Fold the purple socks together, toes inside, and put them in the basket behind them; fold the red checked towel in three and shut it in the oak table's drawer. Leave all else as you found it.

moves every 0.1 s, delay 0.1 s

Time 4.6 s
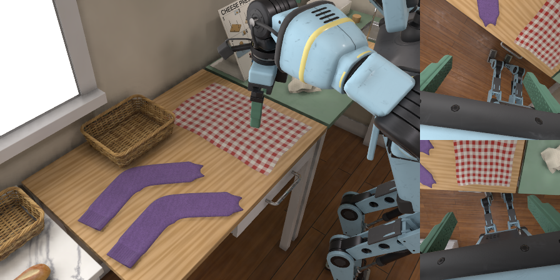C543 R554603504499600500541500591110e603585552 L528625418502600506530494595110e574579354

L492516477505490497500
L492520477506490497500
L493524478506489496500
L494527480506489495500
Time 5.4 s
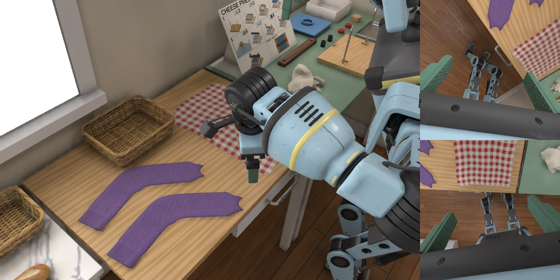C543 R554603504499600500541500591110e603585552 L523648400511595528494472596110e574612335

L501543503507493491500
L503544510507494490500
Re500500500 L504543517506496490500e491545503
L504542522505498491500e489548507
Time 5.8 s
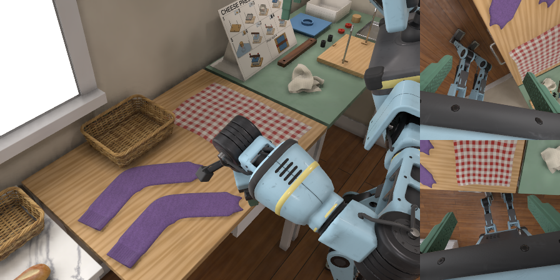C543 R554603504499600500541500591110e603585552 L523664402520590539481464591110e572628333

L501537526504500494500e486548513
L496531525502502497500e484540517
L492522525501504500500e481528520
L491516524500506502500e481522521
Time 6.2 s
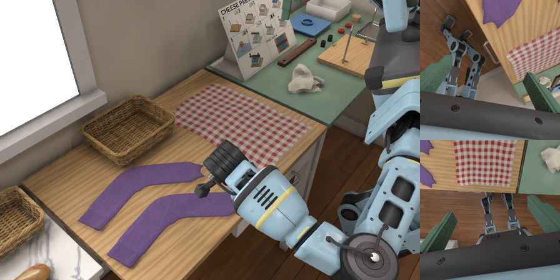C543 R554603504499600500541500591110e603585552 L523682414529585545478461589110e563651341

L490513525498507503500e479517523
L490510527497508503500e477512526
L489507528497508504500e477508527
L490505529496508505500e478504527
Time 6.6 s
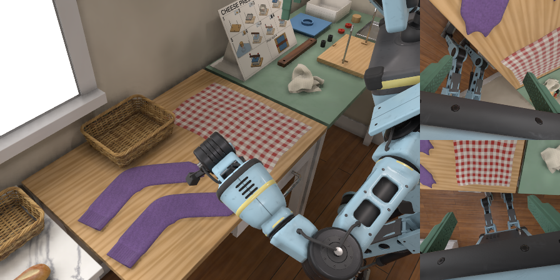C543 R554603504499600500541500591110e603585552 L518687425530587539490462592110e553657352

L491503529495508506500e478501528
L490500528495508507500e479498528
L491498527494508507500e480495528
L491496526494508508500e482492527
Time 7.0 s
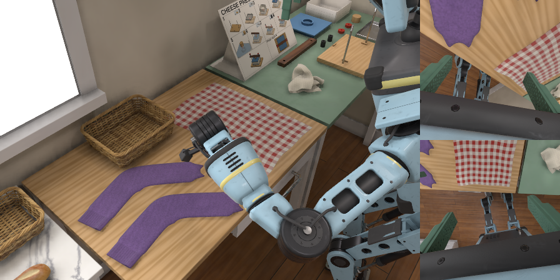C543 R554603504499600500541500591110e603585552 L514688436527592530503468595110e545657361

L492494524494508508500e484489526
L492493521493507508500e485488525
L492493519493506508500e487487523
L492492517494505508500e489487521
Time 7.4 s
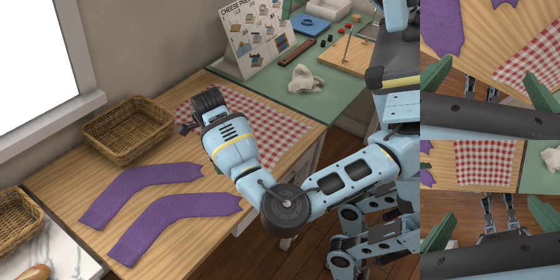C543 R554604504499600500541500591110e603585552 L510685448517597515519481596110e536651376

L492491515495505508500e491486518
L494492513495504507500e492487517
L495491511495504506500e494488514
L495492509495503505500e495489513
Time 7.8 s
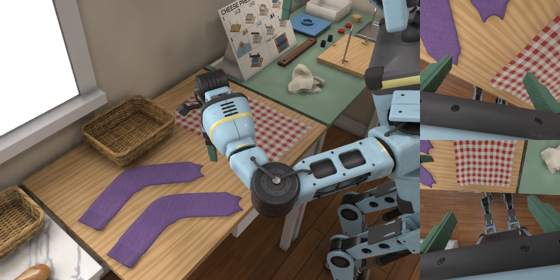C543 R554603504499600500541500591110e603585552 L507682454508599507527491596110e533647382

L495494507496502505500e496491511
L496495505498502504500e497493508
L498496504499501503500
L499498502
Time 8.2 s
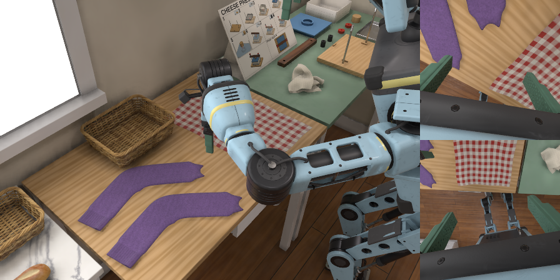C543 R554603504499600500541500591110e603585552 L504679457501600501531499595110e531642387

hold
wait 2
B500501500
L500500500499501500500 B501503499
B501506498
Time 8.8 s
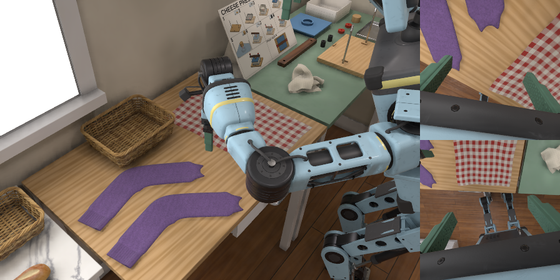C543 R554603503499600500541500591110e602585551 L504678457500600500531500595110e531642387

L499500500500500500500 B502509498
B503511497
B503513496
L500501500 B503515496
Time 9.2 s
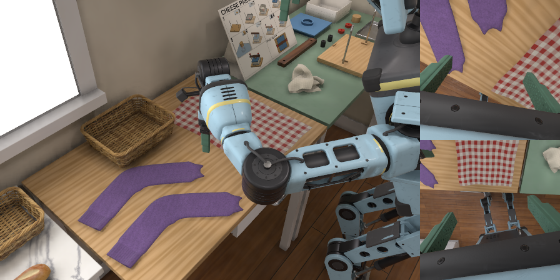C543 R552603501499600500542500591110e600585548 L501678455500600500532500595110e527642384

B504517496
B504520495
B505522494
B505524494
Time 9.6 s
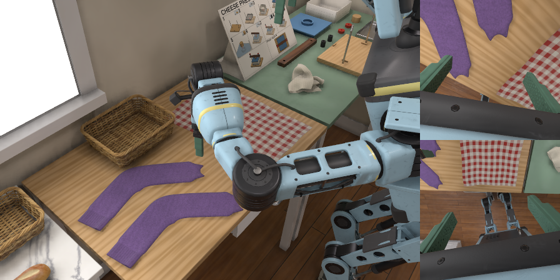C543 R548603496499600500543500590110e597585542 L497679451500600500534500594110e521642379

B506525493
B506527492
B507529492
B507531492
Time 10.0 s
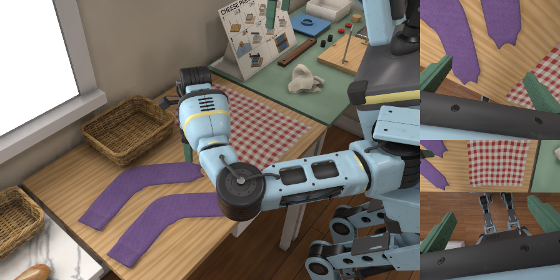C543 R542603489499600500545500589110e591585533 L490678445500600500536500593110e511642372

B507532492
B507533491
B508535491
B508536490
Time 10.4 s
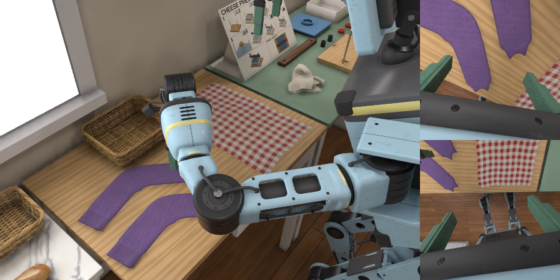C543 R534603480499600500548500588110e584585523 L480678437500600500538500592110e500642364

B508537490
B509537490
B509538490
B509539490
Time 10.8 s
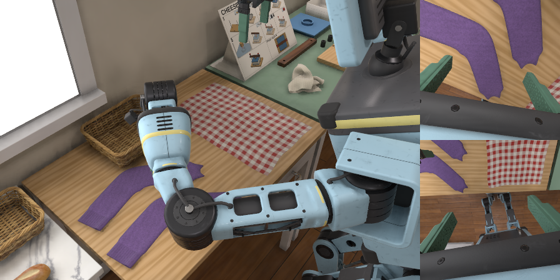C543 R525603471499600500550500587110e578585514 L471679430500600500541500591110e490642358

B509539490
B509539489
B509540489
B509540489
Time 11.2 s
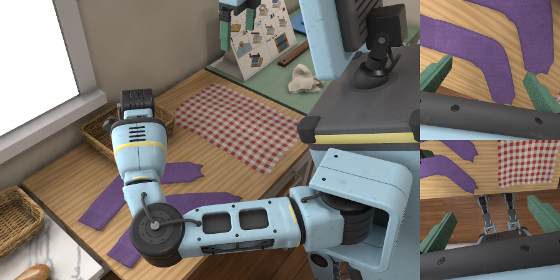C543 R515603461499600500553500585110e569585503 L459679422500600500544500590110e476642349

B509539490
B509539490
B509538490
B508537490
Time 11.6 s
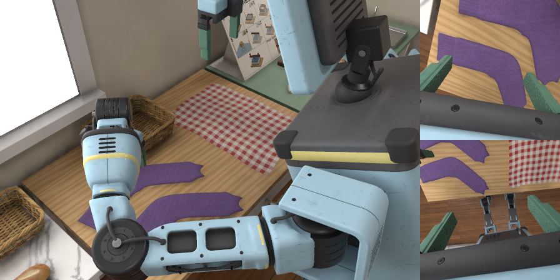C543 R504603451499600501555500583110e559585491 L447679414500600500547500589110e462642340

B508537490
B508536490
B508535490
B508534491
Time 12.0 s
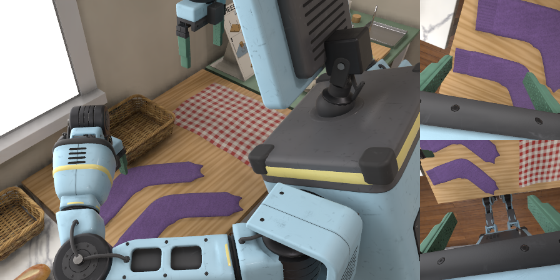C543 R493603441499600501558500581110e548585478 L434679406500600500550500587110e445642331

B508533492
B507531492
B506529492
B506528492
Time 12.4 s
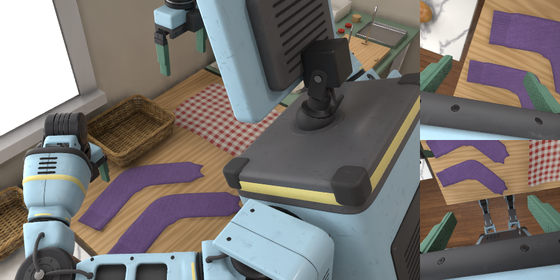C543 R484603435499600501560500580110e542585471 L425679401500600500552500586110e436642327

B506526493
B506524494
B505522494
B504520494
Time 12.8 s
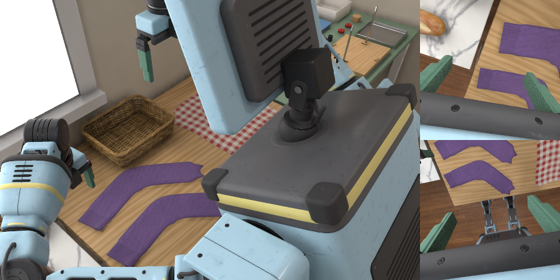C543 R476603428499600501562500578110e534585463 L416679396500600500554500584110e424642321

B504518495
B504516496
B503514497
B502511497
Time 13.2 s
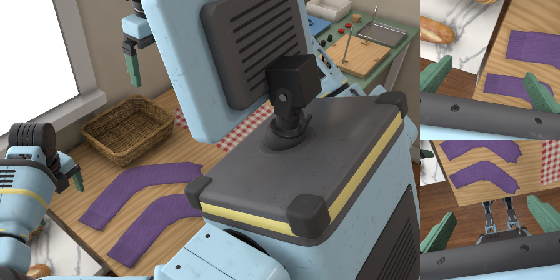C543 R471603425499600501563500578110e529585458 L410679393500600500555500584110e418642318

B502509498
B502506498
B501504499
hold
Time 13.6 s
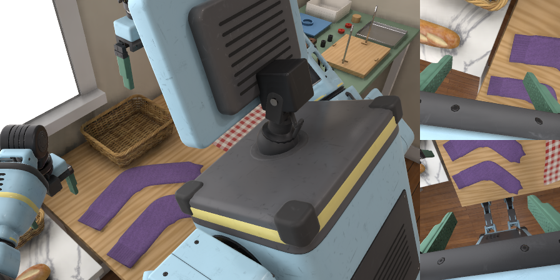C543 R469603423499600501564500577110e528585457 L408679392500600500555500583110e415642317

hold
hold
hold
hold
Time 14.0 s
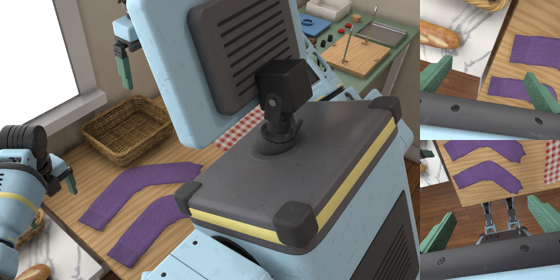C543 R468603423499600501564500577110e527585457 L408678392500600500555500583110e415642317

hold
hold
R502512503500503500496e507499506 L502501503500500500496
R503525507500506500489e512502514 L503503506500499500489e500496504
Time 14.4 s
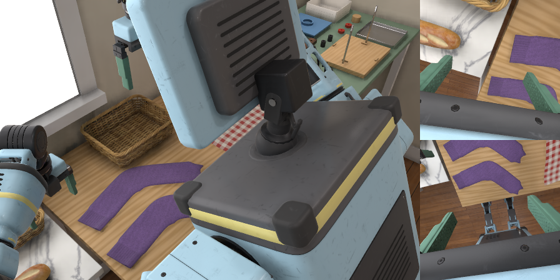C543 R468604423499600501564500577110e527585457 L408679392500600500555500583110e415642317

R504537512500508500500e511511521 L504504510
R505545514500510500493e510518525 L505505512500499500493
R506549515499511500500e510521525 L506508512500498500500
R506548514499511500492e511521523 L505506512500498500492
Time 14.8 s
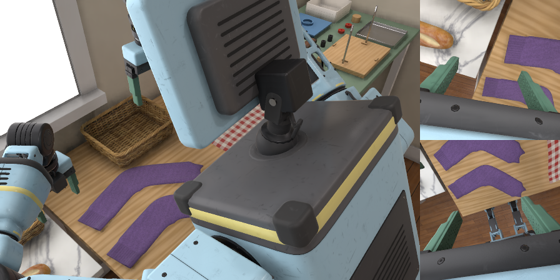C543 R470621428499600501574500567092e532589465 L410681396500600500554500584092e415641320

R507548514500511499500e511521521 L506507512
R506548515500511500493e510521519 L506507512500499500493
R506549516500511500500e510522518 L506508512500498500500
R506549516500511500493e509522516 L505508511500498500493
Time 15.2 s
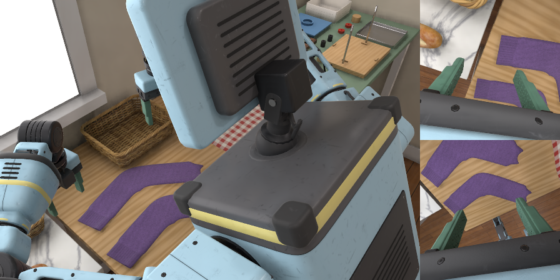C543 R473643435499600500584500554077e536599475 L412684401500600500552500585077e416643325

R506548516500511500500 L505508511
R507548516500511500493 L505509510500499500493
R507547517500511500500 L505510510500498500500
R507547518500511500492 L504510510500498500492
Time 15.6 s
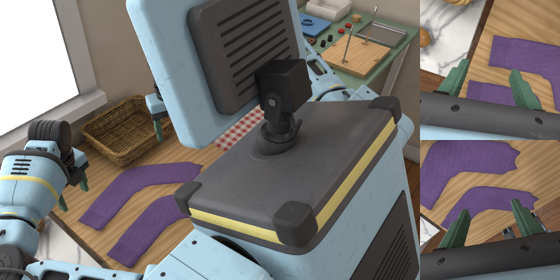C543 R475665442500600501592500539063e540609482 L415688406500600500550500587063e417645330

R507547518500512500500e509522510 L505510510
R508546519500511500495e512520509 L504510509500499500495
R508540518500509500500e511518508 L504509508501498500500
R507532517500508500500e509515506 L503508507
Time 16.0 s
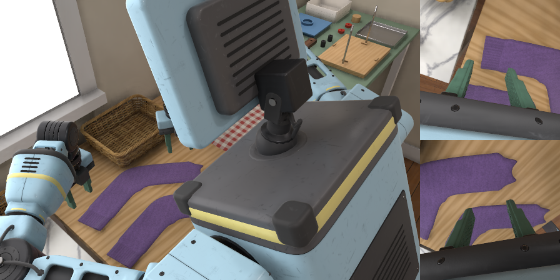C543 R479687451500600500598500521050e546621487 L417692411500600500548500588050e418647334

R505523514500507500500 L502507504
R503515511500505500500 L501505502
R502508506
R501503502500500500497 L500501501500500500497
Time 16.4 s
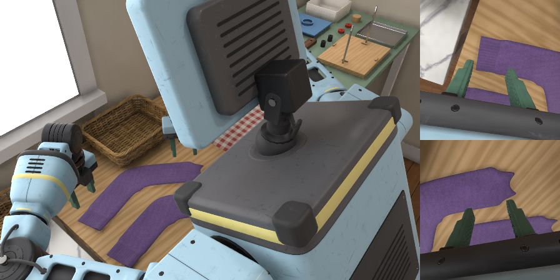C543 R480695456500600500599500514050e548625489 L417695412500600500547500588050e419649335

hold
hold
hold
hold
R501512501 L501512500
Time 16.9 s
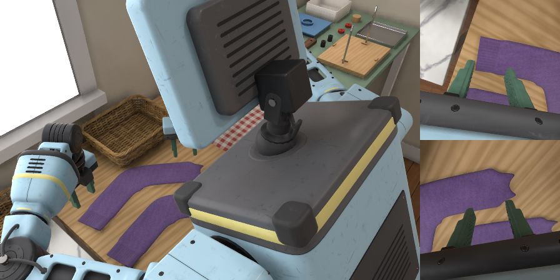C543 R481695456500600500599500514047e549625489 L417695412500600500547500588047e419649335

R502525502500501500500 L502526501
R503535503500502500500 L502537501499499500500
R503537503 L502539501
R502532502500501500500 L502533501e504512500
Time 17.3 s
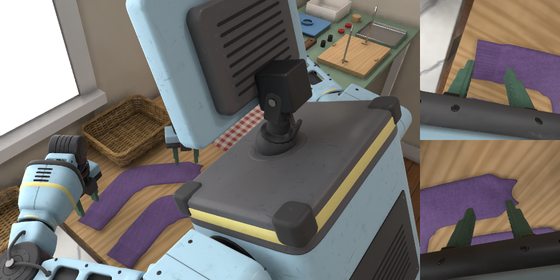C543 R482709458500600500599500512047e548632489 L418709413500600499546500589047e420656336

R501523501 L501524501
R501516500 L500516500
R500511500 L500511500
R500506500 L500507500
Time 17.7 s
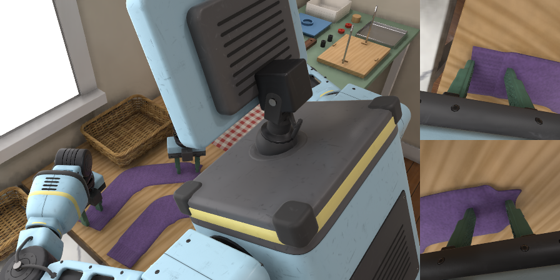C543 R482715458500600500599500512047e548636489 L418716413500600500546500589047e421658336

L500507500500500500500
hold
hold
R497505500499500499490 L502505502500500500490
R494504499499500499490 L503504505500500500490
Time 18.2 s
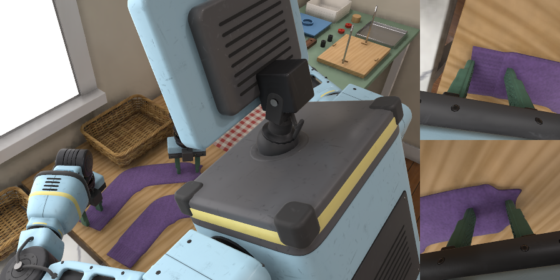C543 R482715458499600500599501512047e548636489 L418716413499600500546500589047e421658336

R493504499500500499490 L504504507500500499490
R494504499500500499490 L503504506500500499490
R493504500500500500490 L504504506500500499490
R494504500500500500490 L503504506500500500490
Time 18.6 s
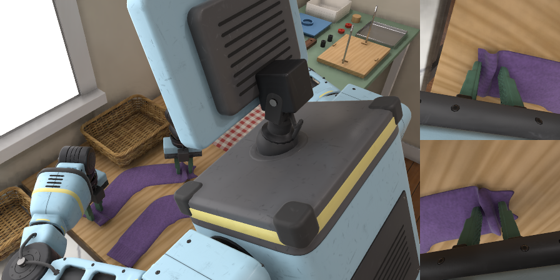C543 R478715457499600500599501512026e545636488 L420716416500600500546500589027e422658339

R493504500500500499490 L504504507500500500490
R494504500500500499492 L503504506500500500491
R496503500500500500492 L502503504500500499492
R499501500e497496499 L501500502500500499495
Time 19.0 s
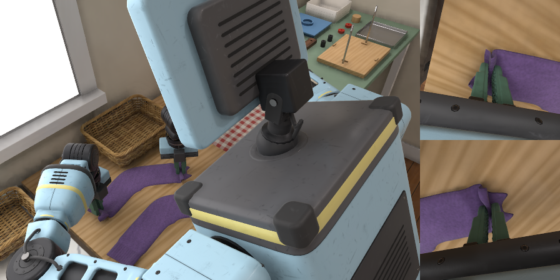C543 R476715457499600500599500511006e543637487 L421716418499600500546500589008e423658341

R500495500499499499495 L501495501
R500490500 L500490501
R500491500500500500500 L500491500
hold
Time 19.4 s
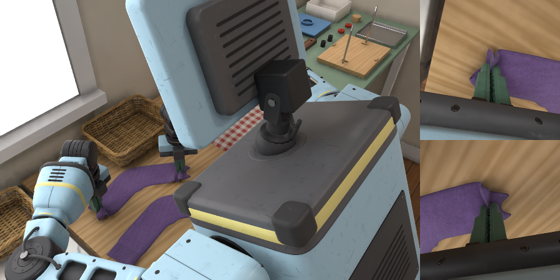C543 R476712457500600500599500512003e543634487 L421713418500600500546500589004e423657341

hold
hold
hold
R500488500 L500489500
R500475500500501500500 L500476500500501500500
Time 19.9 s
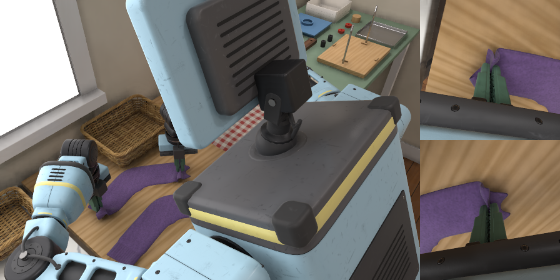C543 R476712457500600500599500512003e543633487 L421713418500600500546500589004e422657341

R502463499 L501463500e495480501
R504456498500501500500 L503457499500501500500
R507452497 L505453499
R512455494500501499500 L509457497499501500500
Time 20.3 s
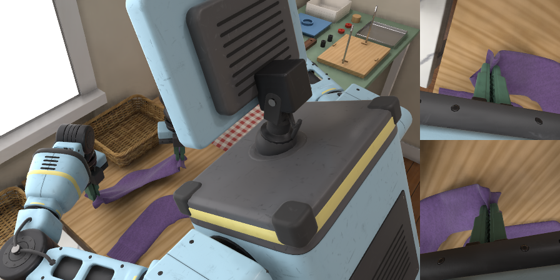C543 R477697457499600500599501511003e546626488 L422698418500600500548500588004e421650341

R522469488500502499500 L519468492499502500500
R530486481e518488504 L527484486500502500500e495488490
R531506475500501500500e513497503 L527506479e493494482
R528522471e505506502 L524523474500501499500e494506478
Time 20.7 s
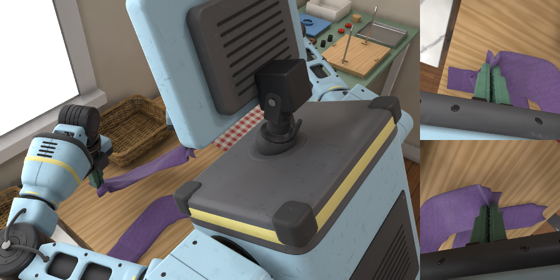C543 R486683452500600500600500509003e552619489 L429684415499600500550500587004e419644339

R524531470499501499500 L522533472
R521532470499502499500 L520533472499501499500
R520534470 L519534472499502500500
R519533471500501500500 L517533472
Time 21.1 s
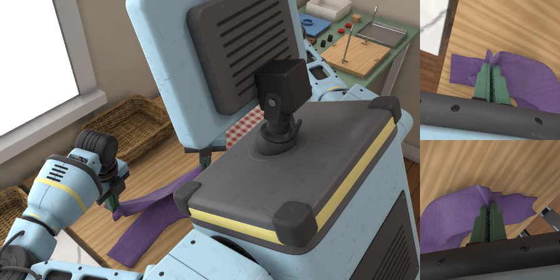C543 R498697437500600500600500507003e551626490 L441698402500600500551500586004e417651327

R517530474500501500500 L515530475500501500500
R513526478500501500500 L512526479
R510520484500501500500 L509520485
R507514489e492507497 L507514490
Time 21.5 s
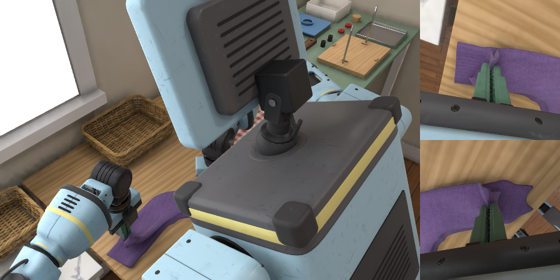C543 R505710426500600500600500505003e545634488 L447710391500600500552500585004e418657319

R503507494 L503507494500501500500
hold
hold
hold
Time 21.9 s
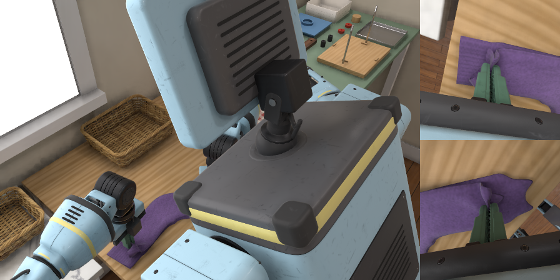C543 R506712424500600500600500505003e544634487 L448713389500600500553500585004e418658318

R503499501500500500512 L499499498500500500511
R506499500500500500527 L497499495500500500526
R507499500 L496499494
R506497500 L497497495
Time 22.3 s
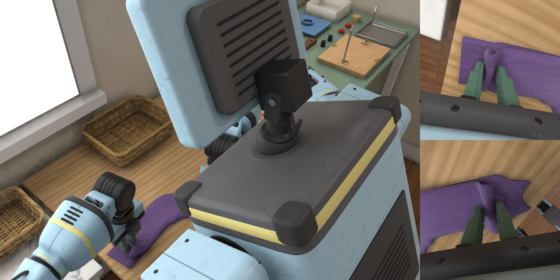C543 R508712424500600500600500505030e545634488 L447713388500600500553500585030e418657316

R502488501500499500500 L498489497e497491497
R496478501500497500508 L498479497
R483470501500495500500 L496468494
R471469500500495500508 L494462490
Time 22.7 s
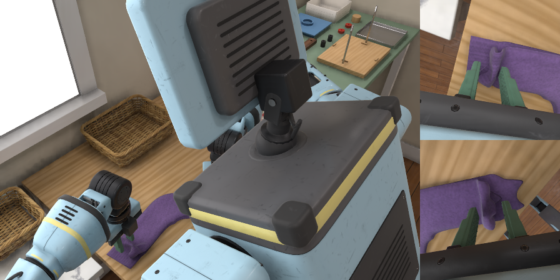C543 R507705425500600500600500508038e545629488 L446706386500600500553500585030e417652314

R466477500500495500500 L491466487
R467487501500495500504 L490473486
R473494501500497500500e485494492 L492481488
R481498501500498500500 L494488490
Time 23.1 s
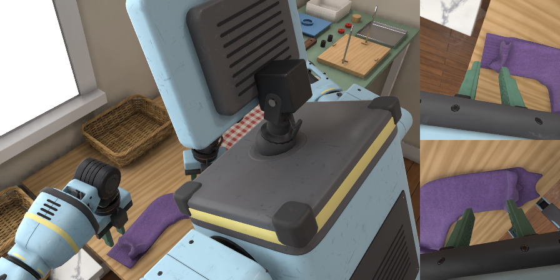C543 R493696425500600500599500515050e538624484 L443692380500600500553500585030e416646308

R490500500 L496494494
R497500500
hold
hold
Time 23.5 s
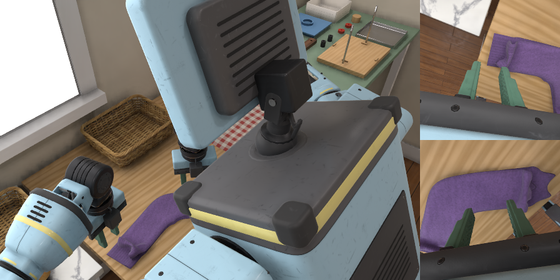C543 R489696425500600500599500516050e537624483 L441690378500600500553500585030e416645306

R499511499
R497524498
R497532498
R497534498
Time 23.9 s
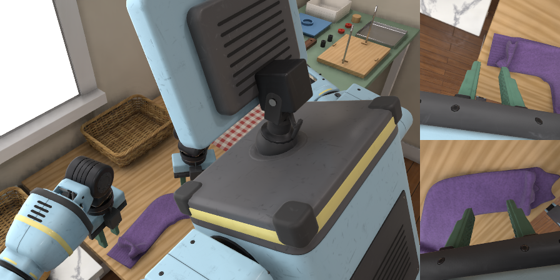C543 R489701424500600500599500516050e535627483 L441690378500600500553500585030e416645306

R499529499
R499521499
R499514500
R500509500
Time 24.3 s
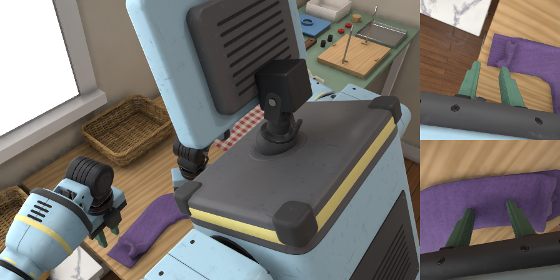C543 R488713424500600500599500516050e533635481 L441690378500600500553500585030e416645306

R500505500
hold
hold
R500504500500500500487
R499504500500500500490
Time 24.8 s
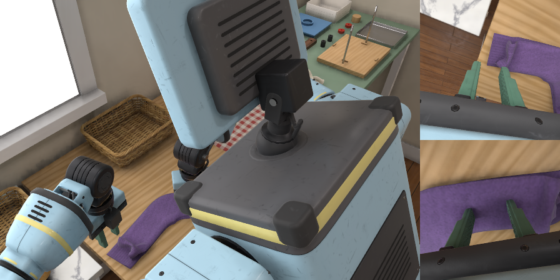C543 R488715424500600500599500516050e533636481 L441690378500600500553500585030e416645306

R499504500500500499490
R499504500500500499490
R499504500500500500490e498499499
R499504500500500500490
